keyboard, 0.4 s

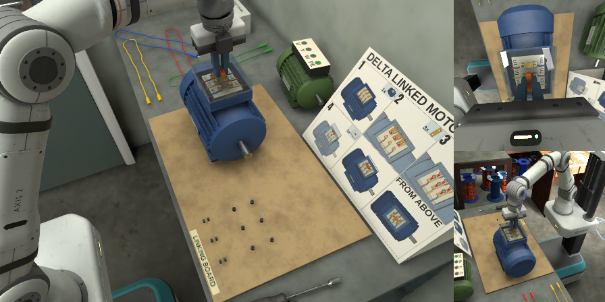R -39 495 641, -1 100 3, 93 0 38, 9. Base. Camera 754, -4 78 62, 100 5 0

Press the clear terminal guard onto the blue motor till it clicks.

> f8 x9
